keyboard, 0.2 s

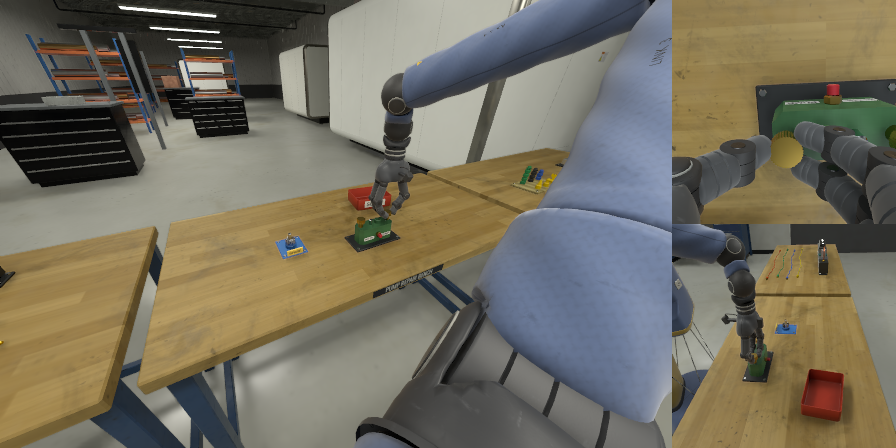R 175 375 701, 1 100 1, -94 1 -34, 15, tips 0 -21 176, 15 17 178, -15 17 178. Camera 476, 0 52 85, 100 0 0

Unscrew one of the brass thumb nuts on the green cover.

> a1 w1 q21 x15
